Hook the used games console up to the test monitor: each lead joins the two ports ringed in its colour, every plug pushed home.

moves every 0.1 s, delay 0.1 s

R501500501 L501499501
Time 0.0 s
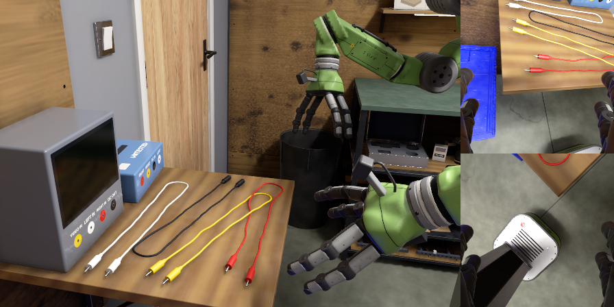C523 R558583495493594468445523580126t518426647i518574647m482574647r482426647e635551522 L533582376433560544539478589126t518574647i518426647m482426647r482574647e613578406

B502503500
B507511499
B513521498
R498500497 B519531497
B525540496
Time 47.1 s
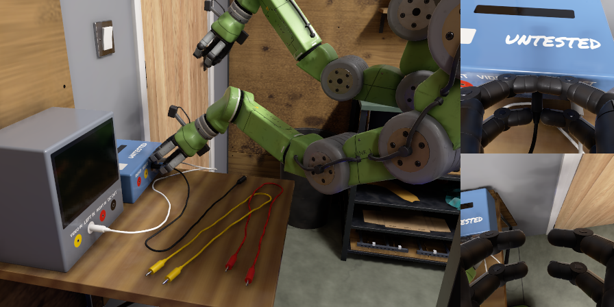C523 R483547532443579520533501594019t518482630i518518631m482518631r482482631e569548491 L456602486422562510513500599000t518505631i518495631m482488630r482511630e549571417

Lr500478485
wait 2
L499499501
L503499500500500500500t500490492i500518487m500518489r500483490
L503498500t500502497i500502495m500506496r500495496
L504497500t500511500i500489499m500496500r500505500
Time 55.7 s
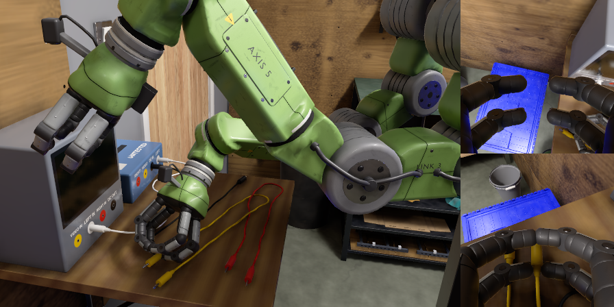C523 R468605397454564438420500560000t518494632i518505632m482511630r482488630e569573463 L451546367440580504506500600019t518518630i518483631m482482630r482518631e541552372

R491480501500523500500t500510494i500484490m500489494
R489487501500525501500t500510493i500484489m500488493r500512493
R488492501500525501500i500483489m500487493r500513493
R489496501500525501500t500511493i500482488m500487492r500514492
R489497501500525501500t499511492i500482487m500486491r500514491
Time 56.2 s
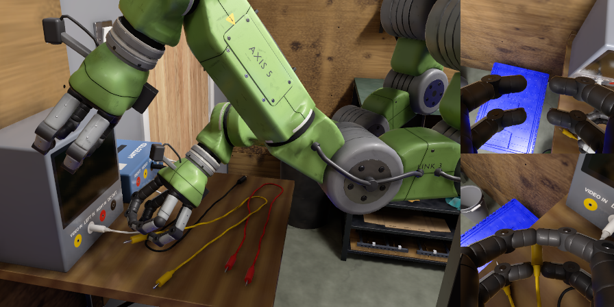C523 R462596398433564461450501587000t519494631i518505632m482511630r482488630e570570459 L451546367440580503506500600019t518518630i518483631m482482630r482518631e541552372

R490501501500525501500t499512492i500481487m500485491r500515491
R490503502500525502500t500512491i500480486m500484490r500516490
R487506503500525502500t500513491i500480485m500483489
R483508503501524501500t500513490i500479484r500517489
R480510504501521500500t500514490i500478484m500482488r500518489
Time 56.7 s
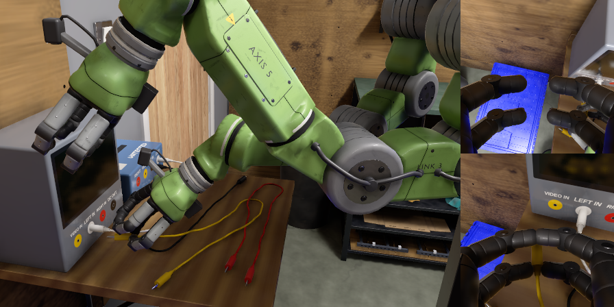C523 R455597400422562495495501600000t518495631i518504632m482511630r482488630e565567449 L451546367440580503506500600019t518518630i518483631m482482630r482518631e541552372

R478510505500516500500i500478483r500519488
R482508506500511501500t500515489i500477482m500481487r500519487
R488505505500506501500t500515489m500480486r500520487
R494503504500502500500t500516488i500476481m500479485r500520486
Ri500475480r500521485
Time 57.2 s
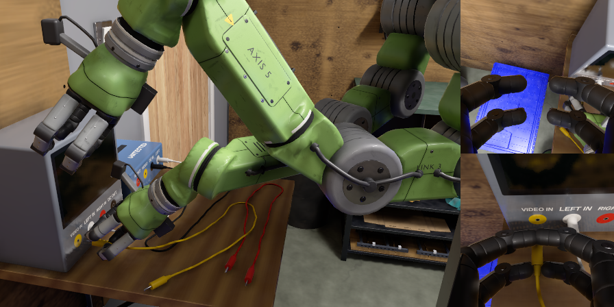C523 R444602403423561517521500598000t518495631i518504632m482511630r482488630e554561440 L450547367440580503506500600019t518518630i518483631m482482630r482518631e541552372

Rm500478485r500522485
hold
hold
R498499500m500478484
R495499501
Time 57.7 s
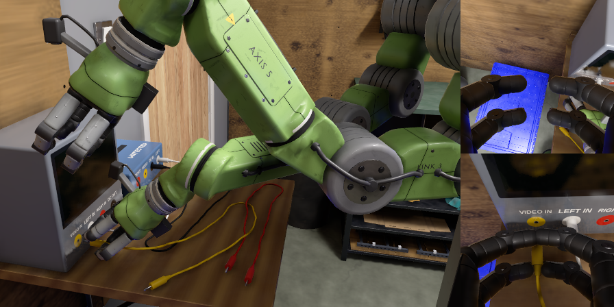C523 R443602403423562517521500598000t518495631i518504632m482511631r482488630e553561439 L451546367440580504506500600019t518518630i518483631m482482630r482518631e541552372

R495500502
R496499502
R497499502
R498499502
R498498502500501500500
